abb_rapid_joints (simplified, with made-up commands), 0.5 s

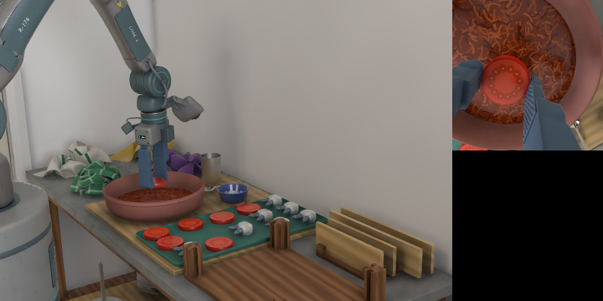R joints -29 36 115 2 25 74, 471 244 84, 5 4 -100, 73 68 6, 53. Torso joints 232. Base. Camera 49 -1374 622, 33 90 -28, 93 -36 -4
MoveAbsJ [-28.6,36.2,115.2,2.0,25.1,73.8], v10, fine, tool0;
g_MoveTo 52.7;
Set_torso [232.3];
Set_base [0.0,0.0,0.0];

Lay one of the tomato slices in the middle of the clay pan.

MoveAbsJ [-28.3,40.9,114.9,2.4,20.7,73.1], v80, fine, tool0;
g_MoveTo 52.0;
Set_base [0.0,0.2,0.0];
